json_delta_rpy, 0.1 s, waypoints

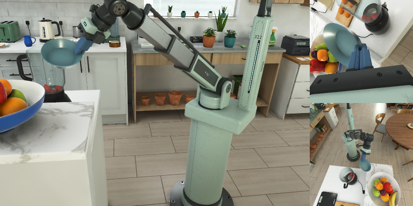R 800 -211 386, 31 -58 -75, -92 2 -40, 5. Camera 1351 545 616, -72 -54 -43, -61 79 3

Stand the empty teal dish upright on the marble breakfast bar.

{"arm": {"position": {"x": 8.6, "y": 35.4, "z": -49.2}, "rotation": {"roll": 11.7, "pitch": -6.9, "yaw": 3.4}, "grip": 0.00}}
